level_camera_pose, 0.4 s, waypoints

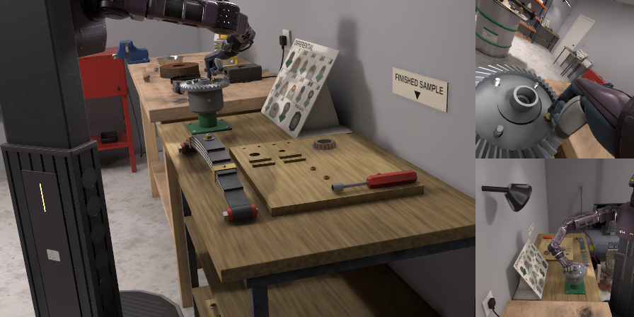R -121 348 2023, -23 97 2, -82 -20 53, 0, tips 18 37 68, 14 41 105, 5 36 63, -9 34 55, -19 33 50. Base. Camera 514, -2 31 95, 100 7 0
R470587756477597502418480553000t500500500i500500500m500500500r500500500l500500500 B500500500

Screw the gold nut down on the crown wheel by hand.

R475585755477597502418480553000i500500501l501500500
